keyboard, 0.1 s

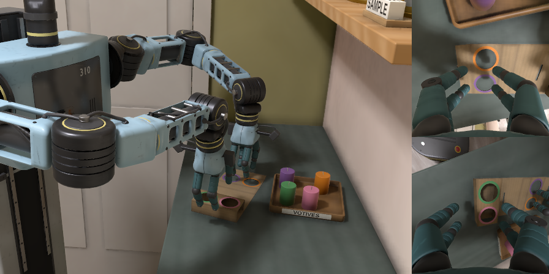R 37 516 916, 11 96 26, 37 -28 88, 70, tips 19 -43 131, 19 43 131, -19 43 131, -19 -43 131. L 120 558 1118, 0 100 0, -40 0 -92, 40, tips 19 27 131, 19 -29 131, -19 -27 131, -19 29 131. Base. Camera 593, 1 39 92, 100 -3 0

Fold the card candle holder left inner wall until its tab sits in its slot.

R> f4 s2 k2 j1 L> d2 r1 w4 z7
